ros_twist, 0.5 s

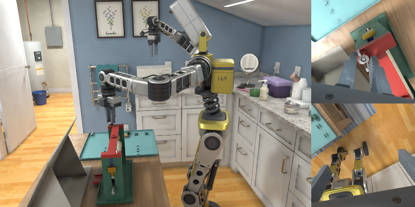R 380 -238 482, 0 0 -100, 0 -100 0, 110. L 427 383 234, 0 0 -100, -91 41 0, 20. Base. Camera -62 1388 635, 25 -93 -28, -97 -25 -2

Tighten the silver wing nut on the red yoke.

right_twist: {linear: {x: 0.000, y: 0.000, z: 0.000}, angular: {x: 0.00, y: 0.00, z: 0.00}}
right_gripper: {position: 0.110}
left_twist: {linear: {x: 0.001, y: 0.000, z: 0.000}, angular: {x: 0.00, y: 0.01, z: -0.83}}
left_gripper: {position: 0.018}
cmd_vel: {linear: {x: 0.000, y: 0.000}, angular: {z: 0.000}}
